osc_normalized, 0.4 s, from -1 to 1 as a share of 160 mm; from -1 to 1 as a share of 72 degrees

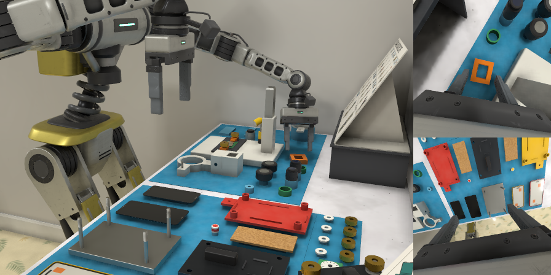R 380 -300 1037, 0 0 -100, 0 -100 0, 110. L 534 288 784, 12 -36 -93, -95 -31 0, 58. Base. Camera 723 -1021 1211, -34 89 -30, 93 36 1

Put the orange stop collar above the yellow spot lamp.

[0.000, 0.000, 0.000, 0.000, 0.000, 0.000, -1.00, 0.019, -0.049, -0.124, 0.006, 0.003, 0.000, -0.06, 0.000, 0.000, 0.000]
